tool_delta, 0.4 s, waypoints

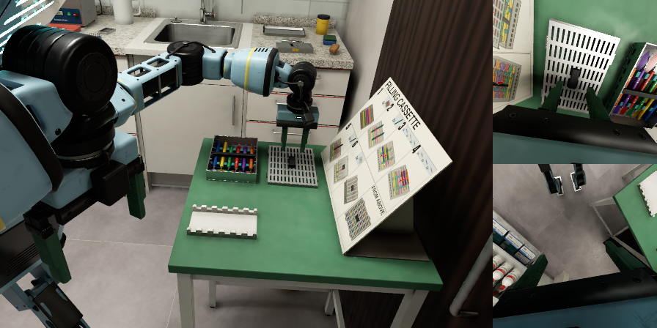R -158 335 327, 0 100 0, 48 0 88, 110. L 162 563 933, 0 100 0, -100 0 6, 44. Base. Camera 629, 3 56 83, 100 -5 0

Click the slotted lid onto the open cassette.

R500500500 L504498527500500500490
